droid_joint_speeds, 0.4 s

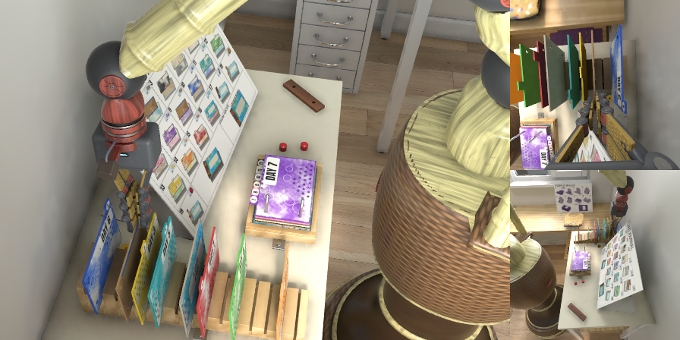R joints -36 28 20 83 14 51 100, 517 420 953, -12 14 -98, 95 30 -7, 2. Torso joints 220. Camera 99 953 1876, 24 -59 -77, -90 -43 5

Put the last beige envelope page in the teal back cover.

[0.01, -0.02, -0.01, 0.00, 0.00, 0.02, 0.00, 1.00, 0.000]
